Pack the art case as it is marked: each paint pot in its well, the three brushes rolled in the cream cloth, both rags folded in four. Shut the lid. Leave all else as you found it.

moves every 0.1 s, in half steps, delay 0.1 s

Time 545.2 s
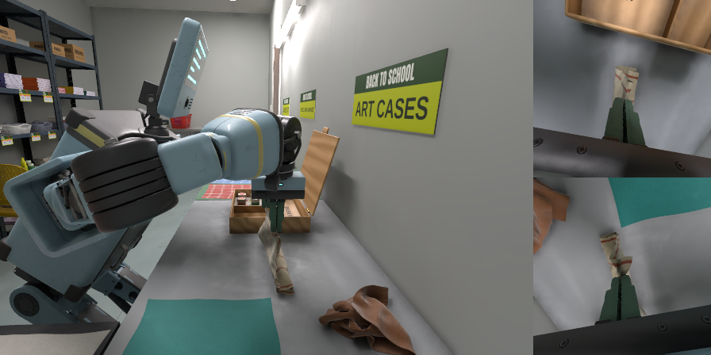C513 R505566395499600508400499493002e457522332 L501568440501600494600500506002e489533516

hold
hold
hold
R501500499 L501500501
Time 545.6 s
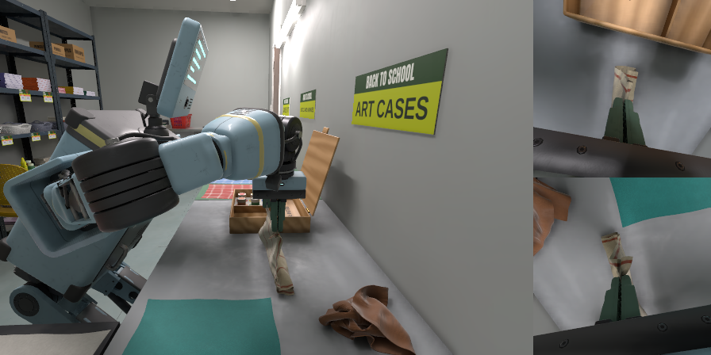C513 R506566395499600508400500493002e457522332 L502568440501600495600500506002e489533516

R507498499 L507500501
R516498501499500499500 L514498503
R528496503 L525496503
R540496502499500499500 L535496504
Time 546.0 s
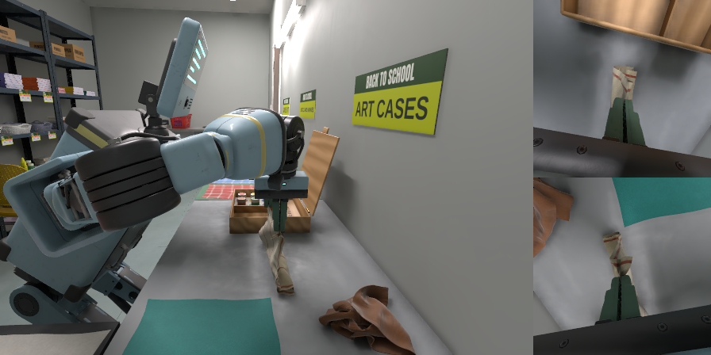C513 R507566395499600507400500493002e458522333 L503568440501600494600500506002e489533516

R545502502 L541502504
R547508501499500496500 L544508504
R547516501e517504520 L544514504501498499500
R544522501499500496500e517504520 L542520502501498496500
